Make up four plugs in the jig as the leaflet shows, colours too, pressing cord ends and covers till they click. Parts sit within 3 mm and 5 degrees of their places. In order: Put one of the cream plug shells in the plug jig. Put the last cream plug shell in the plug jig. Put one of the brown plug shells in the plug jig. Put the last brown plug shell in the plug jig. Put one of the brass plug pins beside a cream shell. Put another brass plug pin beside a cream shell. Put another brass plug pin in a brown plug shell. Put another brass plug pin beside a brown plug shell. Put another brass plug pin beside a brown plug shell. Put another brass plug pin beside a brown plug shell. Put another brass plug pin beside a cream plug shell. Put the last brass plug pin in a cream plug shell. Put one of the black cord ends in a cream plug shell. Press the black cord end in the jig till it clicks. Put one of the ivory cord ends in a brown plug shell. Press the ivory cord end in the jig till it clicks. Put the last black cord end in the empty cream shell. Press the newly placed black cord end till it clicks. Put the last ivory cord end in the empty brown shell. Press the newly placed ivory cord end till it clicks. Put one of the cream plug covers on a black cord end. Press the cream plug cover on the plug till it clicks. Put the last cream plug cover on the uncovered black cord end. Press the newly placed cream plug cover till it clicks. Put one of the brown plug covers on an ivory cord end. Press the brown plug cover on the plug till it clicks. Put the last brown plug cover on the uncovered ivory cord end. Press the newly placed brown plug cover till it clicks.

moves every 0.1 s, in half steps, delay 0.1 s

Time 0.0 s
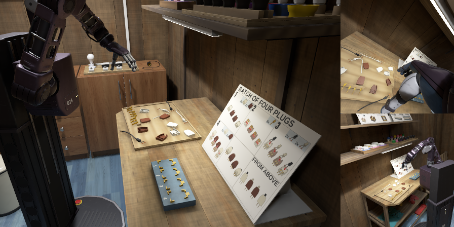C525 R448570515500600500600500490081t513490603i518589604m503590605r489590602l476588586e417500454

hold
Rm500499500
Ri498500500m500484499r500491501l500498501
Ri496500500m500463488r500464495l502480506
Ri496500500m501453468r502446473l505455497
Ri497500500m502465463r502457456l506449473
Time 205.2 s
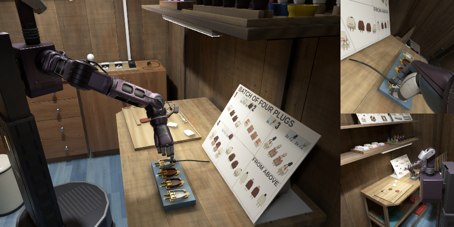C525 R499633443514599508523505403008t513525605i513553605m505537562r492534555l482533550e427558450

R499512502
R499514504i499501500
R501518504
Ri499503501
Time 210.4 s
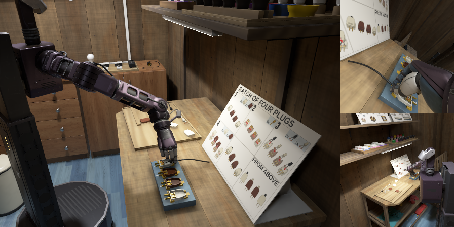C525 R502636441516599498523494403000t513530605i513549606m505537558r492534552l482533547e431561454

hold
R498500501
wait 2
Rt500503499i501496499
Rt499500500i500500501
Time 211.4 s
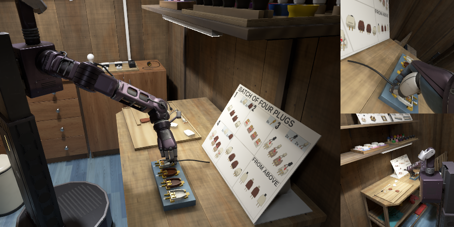C525 R502637441516599498523494403003t514528605i513550607m505537558r492534552l482533547e431561454

Rt498495499i499506498m500499503r500500503l500499502
Ri499502498m500499503r500500502l500499502
R499496502t498501499i500500499m500500502r500500502l500500502
R499492502t499507499i501495500m500501500r499500500l500500501
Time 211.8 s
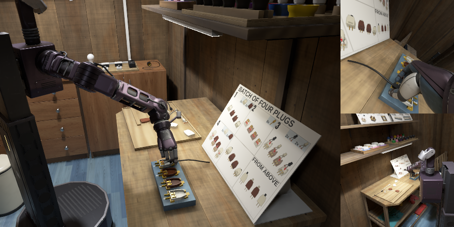C525 R502637441516599498523494403011t514523604i512557604m505536561r492534554l482532549e431561454

R499484502t500509499i501493500m500500497r500500498l501501498
R499478502
R499478502t500504499m500500497r500500498
Rt499494501i499502501m500500502r500500502l500500501
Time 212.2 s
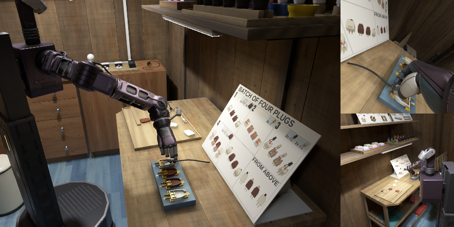C525 R502633441516599498523494403000t513531603i513551604m505536559r492534553l482533547e430560453

Rm500500504r500500502l500499502
hold
Rr500500501l500500501
R499496502t500498500i500501500l500500501
R499478511499496498500
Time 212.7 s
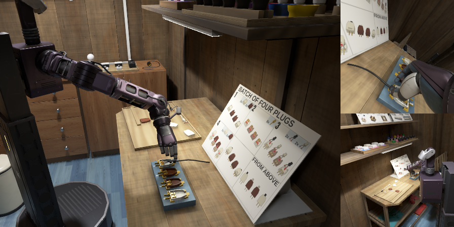C525 R502633441516599498523494403007t512525604i513554605m505536562r492533555l482533549e430560453

R500462525497488497500
R504468555494474491500
R508486585493460487500
R509496603491450488500
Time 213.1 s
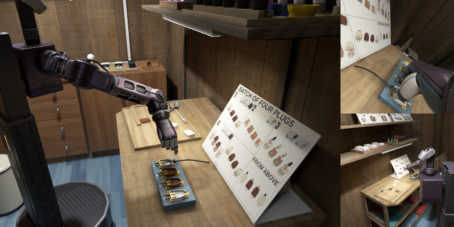C525 R503627446519598497532491406009t512524604i513554605m505536562r492533555l482533550e428557451

R510500609489448490500
R511500611488448493500
R511500613488446495500
R511500613489446499500
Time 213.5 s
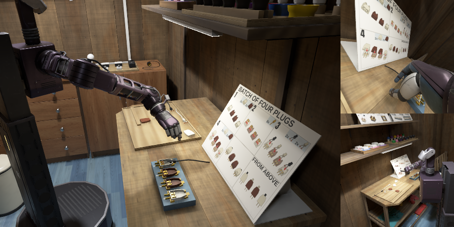C525 R505627467527596498562481424009t512524604i513554605m505536562r492533555l482533550e429558452

R511500611490446503500
R511500611491446506500
R512498609492448508500
R514498608495448512500
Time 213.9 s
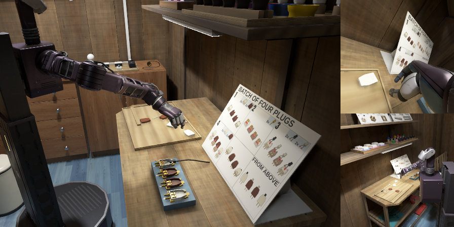C525 R508627490526597501586478454009t512524604i513554605m505536562r492533555l482533550e433561456

R514500606497446513500
R512498600500448515500
R512498598500450516500
R511498588502456516500
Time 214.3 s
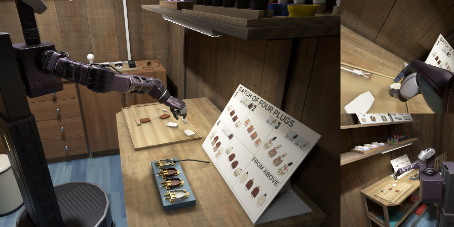C525 R510627512515599506599486491009t512524604i513554605m505536562r492533555l482533550e439566462

R510504578504462515500
R508516562504468514500
R506530546503476512500
R502536524503486505500
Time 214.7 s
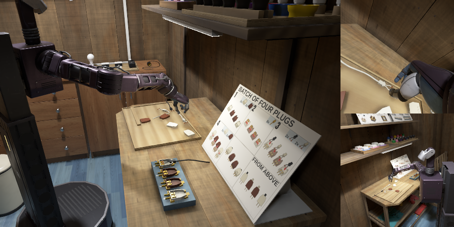C525 R512630530500599510598498520009t512524604i513554605m505536562r492533555l482533550e445572472

R499534511
R496520501500500500500
hold
R498500501
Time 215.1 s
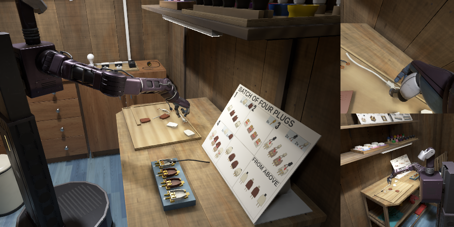C525 R512635532498599511597499524009t512524604i513554605m505536562r492533555l482533550e446573473

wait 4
R498498499
hold
hold
hold
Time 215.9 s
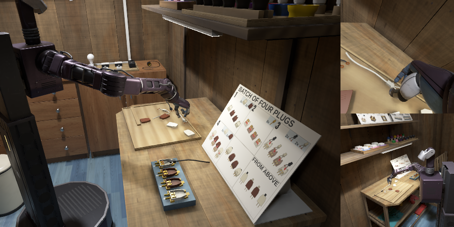C525 R512635532498599511597500524009t512524604i513554605m505536562r492533555l482533550e446573473

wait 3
R501504510t500502500i500498500
R503510520499500498500t501507499i501493499m500500498r500501498l500500498e508500516
R506512521t500502500i500498500m500501500r500501500l501500500e509502518
R506510515t501505499i501495499m500500499r500500499l500500499e506508515
R500512508t500498501i500503501m500500501r500500501l500500501
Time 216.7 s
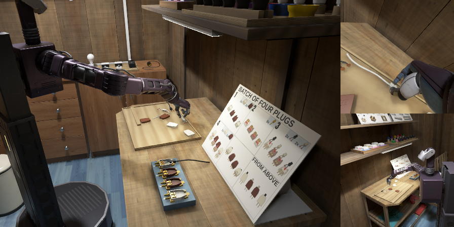C525 R513637535498599511597499524003t513528604i513550605m505537561r492534554l482533549e447574476

R499512502
R499508502i499503501
R499504502i499501500
R494502500
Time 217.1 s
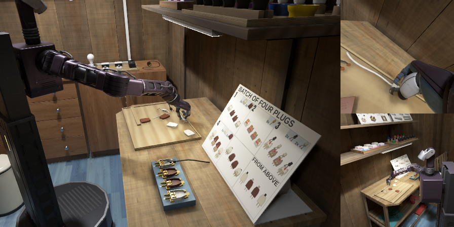C525 R514640536498599511597499524006t513526605i513552606m505537562r492534555l482533550e448575478

R491502498
R491504498
R491506498
R492504500
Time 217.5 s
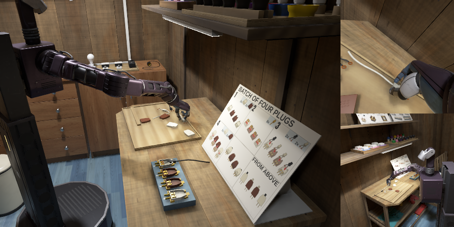C525 R513640535499599511597499524006t513526605i513553605m505537562r492534555l482533550e448575477

hold
hold
hold
Rt500505500i501495500
hold
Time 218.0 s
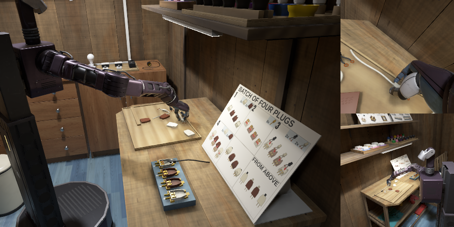C525 R512641535498599511597499524006t513526605i513552605m505537562r492534555l482533550e447575477

Rt500506500i501494500
Rt500502499i500497499
R498500501t501506498i501494498m500500499
Rt501510496i502490496m500500497r500500497l501500498
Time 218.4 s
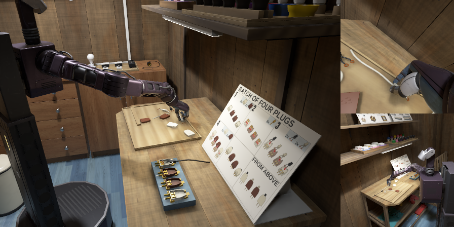C525 R512641535498599511597499524001t513529605i513549606m505537562r492534555l482533550e447575477

R498496501
R498490501i501491497m500500497
R498480501m500500497r500500498l500500498
R498470501r500500498
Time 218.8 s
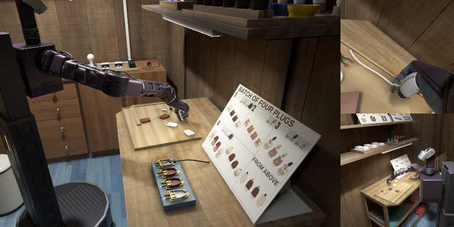C525 R512640535498599511597499524000t513530604i514548605m505537559r492534553l483533548e447575476

R498470501
Rm500500497r500500498l501501498
hold
hold
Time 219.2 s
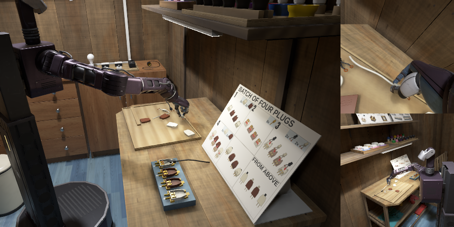C525 R512635535499599511597499524000t513530604i513548606m506537556r492534551l482533546e447574475

R498474499499502498500m500500498r499501498l500500498
R496448491498504494500
R493432465496514485500
R490436439495526474500
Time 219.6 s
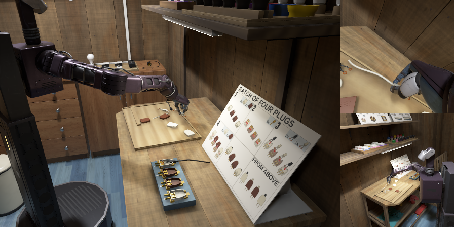C525 R512629534502599510598496522000t513530604i513548606m506537553r491535548l482534544e445570471

R489454418494536469500m500501499r500501499l500501500
R488476408495540466500
R488492400500544467500
R488498393504544468500
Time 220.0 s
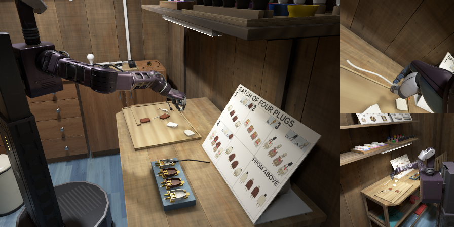C525 R511621519522597504597477501000t513530604i513548606m506538553r491535547l482534543e440566463

R489500387507546471500
R490502383510548475500
R490502374513550480500e467484467
R490500370517550485500e465484470
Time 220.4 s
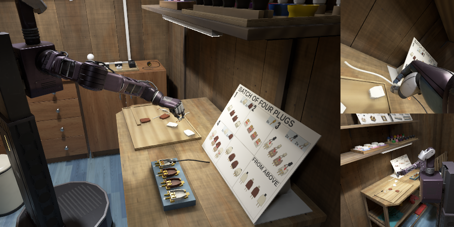C525 R509621492544590497583458465000t513530604i513548606m506538553r492536547l482534543e431560454

R490498368521550492500
R490500368523550500500
R492498370523550508500
R494498375523548515500
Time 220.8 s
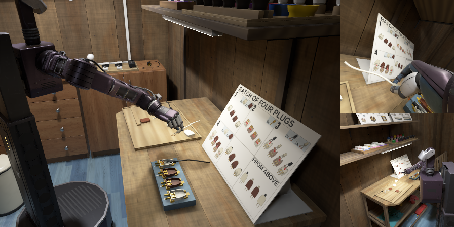C525 R508621467547588495566461435000t513530604i513548606m506538553r492536547l482534543e426556449

R495496379520546522500
R496498389519544526500
R497506402515540527500
R499518418513534526500
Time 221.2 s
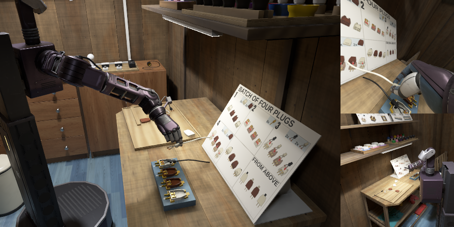C525 R506621442532595495544481412000t513530604i513548606m506538553r492536547l482534543e423554448

R499536442508524521500
R499548463504516515500
R497548482
R499538496
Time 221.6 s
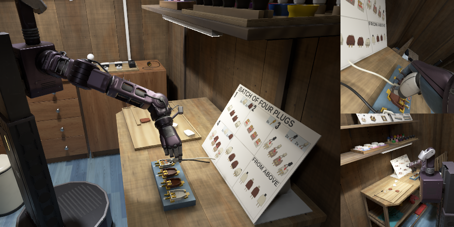C525 R506628428517599498529493404000t513530604i513548606m506538553r492536547l482534543e429558452

R499520502
R499506504500502500500
hold
hold
